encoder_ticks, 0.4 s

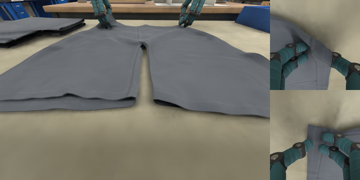R joints 94 42 -43 49 76 -88 -164, 694 -187 28, 9 26 -96, -99 -11 -13, 12, tips 0 -12 143, 12 20 145, -12 13 145. L joints 103 44 -66 55 -88 78 24, 680 132 24, 9 -24 -97, 99 -12 12, 25, tips 0 21 146, 12 -21 147, -12 -20 146. Torso joints 387. Base. Head 2 45. Camera 177 3 114, 71 2 -71, 3 -100 0
3122,2523,1564,2610,2917,1051,177,12,0,-12,143,12,20,145,-12,13,145,3216,2543,1292,2673,1052,2935,2326,25,0,21,146,12,-21,147,-12,-20,146,387,0,0,2048,2070,2560

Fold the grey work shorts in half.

3113,2538,1570,2636,2896,1093,186,24,0,-21,146,12,20,147,-12,21,147,3214,2556,1292,2678,1029,2897,2322,26,0,22,146,12,-22,147,-12,-20,146,387,0,0,2048,2070,2559
